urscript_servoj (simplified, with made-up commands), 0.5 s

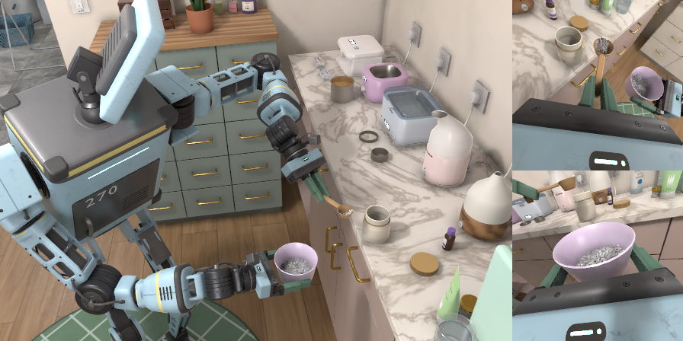R joints 55 -10 -41 73 -120 28 -49, 554 220 858, 43 89 -14, 90 -43 1, 100. L joints 103 91 -85 133 -137 44 56, 500 383 966, 79 -10 -60, -12 -99 1, 11. Torso joints 401. Camera 1103 -377 1792, -60 53 -60, 69 72 -6
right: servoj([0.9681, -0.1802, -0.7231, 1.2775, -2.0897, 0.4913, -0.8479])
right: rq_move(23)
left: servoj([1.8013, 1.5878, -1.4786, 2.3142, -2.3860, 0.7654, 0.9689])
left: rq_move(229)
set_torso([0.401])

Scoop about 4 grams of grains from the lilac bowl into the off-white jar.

right: servoj([0.9676, -0.1796, -0.7230, 1.2794, -2.0892, 0.4910, -0.8479])
right: rq_move(36)
left: servoj([1.7971, 1.6276, -1.4361, 2.2446, -2.3531, 0.8285, 0.9949])
left: rq_move(237)
